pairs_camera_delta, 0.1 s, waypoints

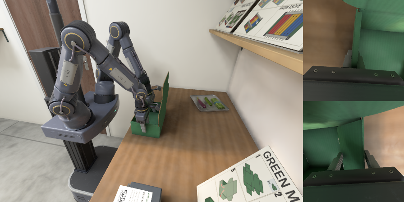R -32 139 777, 11 81 58, -23 59 -78, 60. L 21 60 974, 35 85 40, -23 49 -84, 9. Base. Camera 1381, 0 -87 -50

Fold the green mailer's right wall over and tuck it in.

R: position x=+0 y=+4 z=+3 rotation rx=-3.1 ry=+0.1 rz=-0.6 | L: position x=+1 y=+4 z=+1 rotation rx=-0.5 ry=+0.2 rz=-1.1 grip=-1 | base forward=+0 left=+0 turn_left=+0.0
